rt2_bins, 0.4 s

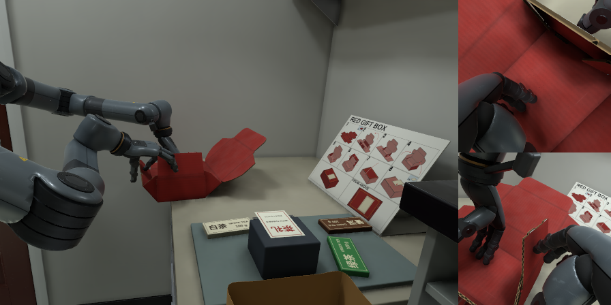R 483 167 966, 24 30 -92, 94 16 29, 96, tips 17 -13 122, 29 107 123, 6 107 125, -18 107 121. L 520 297 904, -44 2 -90, -89 13 44, 96, tips 16 10 122, 29 -104 124, 6 -105 125, -18 -104 121. Base. Camera 435 -699 1275, 30 91 -27, 95 -30 5

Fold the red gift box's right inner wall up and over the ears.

0 133 106 130 134 137 129 0 128 128 128 128 124 129 128 128 128 128 128 128 127 128 144 128 128 128 1 129 130 127 128 126 128 128 126 128 128 126 128 128 128 128
